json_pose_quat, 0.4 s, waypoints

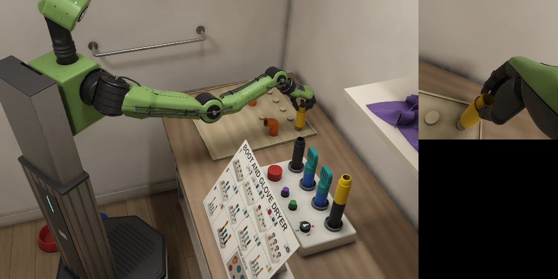R 721 -501 135, 18 -2 -98, 70 -70 14, 21, tips 14 28 124, 24 63 125, 6 64 125, -10 40 61. Base. Camera -558 -1097 1187, 57 48 -67, 64 -77 -2
{"arm": {"position": [0.721, -0.501, 0.135], "rotation": [0.045, 0.919, 0.383, 0.077], "gripper": 0.021, "thumb": [0.014, 0.028, 0.124], "index": [0.024, 0.063, 0.125], "middle": [0.006, 0.064, 0.125], "ring": [-0.010, 0.040, 0.061]}, "base": [0.000, 0.000, 0.000]}

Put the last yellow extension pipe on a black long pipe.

{"arm": {"position": [0.660, -0.544, 0.191], "rotation": [0.041, 0.961, 0.261, 0.088], "gripper": 0.005, "thumb": [0.019, 0.061, 0.110], "index": [0.021, 0.044, 0.118], "middle": [0.006, 0.047, 0.118], "ring": [-0.010, 0.041, 0.058]}}
